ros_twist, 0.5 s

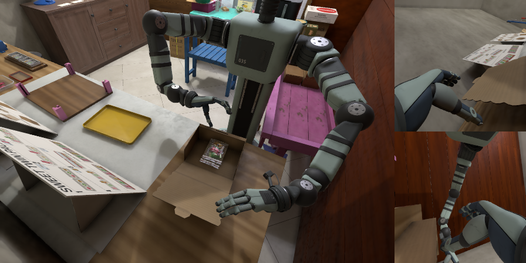R 424 8 917, 33 81 -49, -47 59 66, 72, tips 13 -3 105, 18 81 105, 4 81 105, -10 82 102. L 701 173 893, 57 -58 -59, -41 41 -81, 81, tips 12 10 103, 18 -89 104, 3 -89 105, -10 -90 103. Base. Camera 911 186 1380, -60 -33 -73, -51 86 3

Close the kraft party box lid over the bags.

right_twist: {linear: {x: 0.000, y: -0.001, z: -0.022}, angular: {x: 0.00, y: 0.00, z: 0.00}}
right_gripper: {position: 0.072}
right_thumb: {thumb_x: 0.000, thumb_y: 0.000, thumb_z: 0.000}
right_index: {index_x: 0.000, index_y: 0.000, index_z: 0.000}
right_middle: {middle_x: 0.000, middle_y: 0.000, middle_z: 0.000}
right_ring: {ring_x: 0.000, ring_y: 0.000, ring_z: 0.000}
left_twist: {linear: {x: 0.042, y: -0.053, z: -0.036}, angular: {x: -0.05, y: -0.05, z: 0.00}}
left_gripper: {position: 0.081}
left_thumb: {thumb_x: 0.000, thumb_y: 0.000, thumb_z: 0.000}
left_index: {index_x: 0.000, index_y: 0.000, index_z: 0.000}
left_middle: {middle_x: 0.000, middle_y: 0.000, middle_z: 0.000}
left_ring: {ring_x: 0.000, ring_y: 0.000, ring_z: 0.000}
cmd_vel: {linear: {x: 0.000, y: 0.000}, angular: {z: 0.000}}
